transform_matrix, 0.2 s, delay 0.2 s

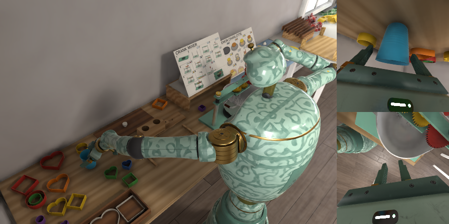R 256 -419 1118, -1 2 -100, 71 -71 -1, 31. L 654 521 888, 54 46 -71, -65 76 1, 104. Base. Camera -283 805 1943, 56 -51 -65, -67 -74 0
right matrix: 0.709 0.705 -0.005 0.256 0.705 -0.709 0.016 -0.419 0.007 -0.015 -1.000 1.118; gripper: 0.031
left matrix: -0.542 -0.647 0.536 0.654 -0.453 0.763 0.461 0.521 -0.707 0.007 -0.707 0.888; gripper: 0.104
base: 0.000 0.000 0.000

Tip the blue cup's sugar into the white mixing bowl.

right matrix: 0.709 0.705 -0.005 0.256 0.705 -0.709 0.016 -0.419 0.008 -0.015 -1.000 1.118
left matrix: -0.542 -0.647 0.537 0.654 -0.453 0.763 0.461 0.521 -0.708 0.006 -0.706 0.875
base: 0.000 0.000 -0.001
